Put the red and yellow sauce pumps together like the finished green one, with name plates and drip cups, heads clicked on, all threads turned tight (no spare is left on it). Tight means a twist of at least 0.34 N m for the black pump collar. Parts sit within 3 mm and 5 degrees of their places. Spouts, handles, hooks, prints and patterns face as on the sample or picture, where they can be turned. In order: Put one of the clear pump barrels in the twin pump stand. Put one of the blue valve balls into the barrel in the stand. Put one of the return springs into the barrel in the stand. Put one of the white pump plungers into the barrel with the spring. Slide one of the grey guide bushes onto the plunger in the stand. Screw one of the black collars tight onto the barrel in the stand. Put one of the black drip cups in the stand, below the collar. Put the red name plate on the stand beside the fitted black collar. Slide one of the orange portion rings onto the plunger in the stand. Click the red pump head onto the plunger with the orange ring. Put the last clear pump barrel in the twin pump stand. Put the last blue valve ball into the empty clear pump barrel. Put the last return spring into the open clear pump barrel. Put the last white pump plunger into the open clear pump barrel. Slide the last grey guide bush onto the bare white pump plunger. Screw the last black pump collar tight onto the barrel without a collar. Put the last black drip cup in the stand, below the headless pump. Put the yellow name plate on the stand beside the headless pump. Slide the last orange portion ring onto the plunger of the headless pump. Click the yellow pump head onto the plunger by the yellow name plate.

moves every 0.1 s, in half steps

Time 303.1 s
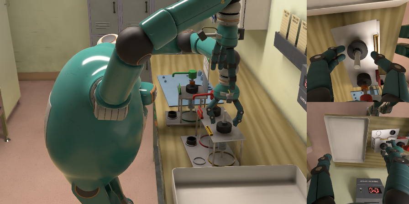C525 R551604514500600500487500599126t500425646i512574647m488574647e489573483 L565668569500600499400500509061t500540645i512462647m488461646e535615638

L498418502
L493430511500496500500t500496500i500504500m500504500
L481442534502490500500t500495500i500505500m500505500
L467448559502484500500i500505500
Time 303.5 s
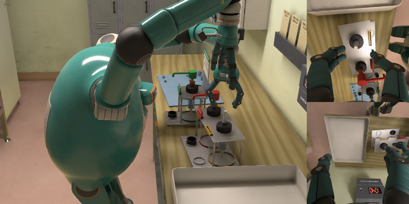C525 R551605514500600500487500599126t500425646i512574647m488574647e489573483 L563652572501600500400501504057t500538645i512464647m488464646e534606640

L453454582502480502500t500499500i500501500m500501500
L444456599504478502500t500492499i500506499m500506499e488468601
L440464605506478501500t500497500i500502500m500502500e473452607
L441470607506476501500t500493499i500506499m500506499e465456605
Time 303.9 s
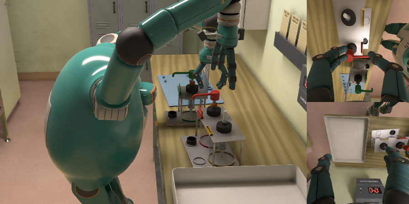C525 R551604515500600500487500599126t500425646i512574647m488574647e489573483 L553644589501600502400501491048t500533645i512468646m488467646e531599661

L441476611504476504500t500501501i500499501m500500501e461472606
L445484613504476504500t500502501
L449492615506476503500
L451500616506476503500i500499500m500499500
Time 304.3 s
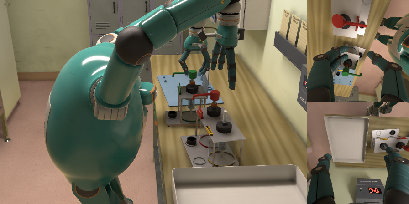C525 R551604515500600500487500599126t500425646i512574647m488574647e489573483 L539639616499600505404501471047t500533646i512468647m488468647e521595684

L454506618506476503500e436502598
L458510620506476505500e428506594
L464518619506476505500e421512589
L470524619506478503500
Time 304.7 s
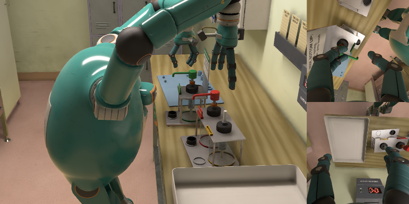C525 R551604514500600500487500599126t500425646i512574647m488574647e489573483 L530641642495600509411500454048t500533646i512468647m488468647e505596705

L476532618506478503500
L482536618506476503500
L490542617506476505500
L500548616508476505500
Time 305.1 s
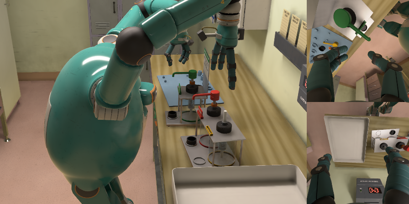C525 R551604515500600500487500599126t500425646i512574647m488574647e489573483 L525649668490599511421499439048t500533646i512468647m488468647e486603720

L509554614508476505500
L519558609506478505500e453516520
L531562604504478504500
L538564601506476503500
